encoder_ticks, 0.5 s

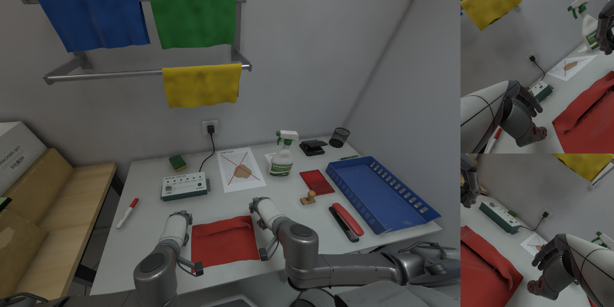R joints 8 53 -69 140 -29 -75 78, 408 -173 814, 31 4 -95, 94 13 31, 29, tips 15 28 134, 24 73 135, 7 73 135, -11 74 131. L joints 23 40 -85 137 -29 -92 83, 409 82 815, 31 -4 -95, -94 14 -31, 28, tips 15 -29 134, 25 -73 136, 7 -73 135, -11 -74 131. Torso joints 709. Base. Head -11 43. Camera 135 -17 1413, 72 -15 -68, -20 -98 0
2139,2651,1264,3644,1715,1196,2937,29,15,28,134,24,73,135,7,73,135,-11,74,131,2315,2501,1086,3602,1718,1003,2996,28,15,-29,134,25,-73,136,7,-73,135,-11,-74,131,709,0,0,2048,1918,2536

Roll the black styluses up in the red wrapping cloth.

2137,2565,1201,3683,1808,1038,2878,32,14,26,134,24,75,135,7,75,135,-11,75,131,2287,2427,1067,3624,1826,896,2970,31,14,-27,134,25,-75,136,7,-75,135,-11,-75,131,709,0,0,2048,1917,2536
